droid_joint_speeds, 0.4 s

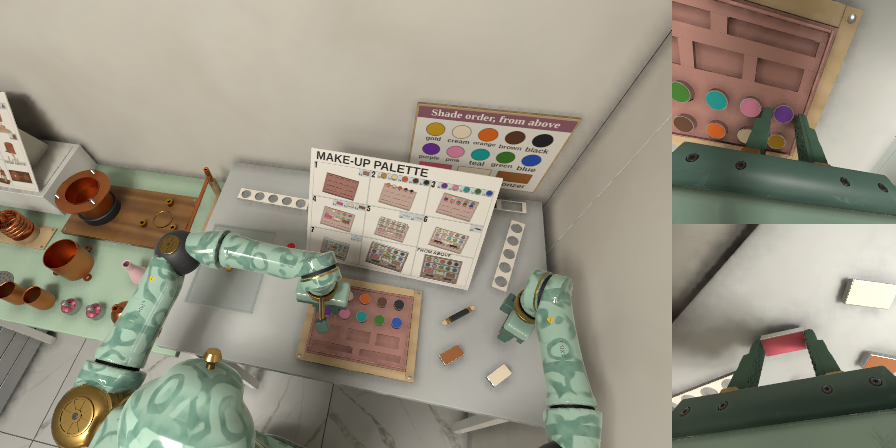R joints 120 58 -106 75 -115 107 -92, 609 -442 27, 0 1 -100, -96 29 1, 51. L joints 113 7 -90 92 -118 110 -121, 505 -33 39, -1 -1 -100, -16 99 0, 29. Torso joints 208. Base. Camera 240 -207 935, 47 22 -86, 35 -93 -5

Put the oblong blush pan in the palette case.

[0.31, -0.02, -0.04, 0.51, 0.00, 0.23, -0.53, 0.61, 0.21, 0.44, -0.02, 0.17, 0.14, 0.09, -0.32, 0.73, 0.000, 0.000, 0.000, 0.000]
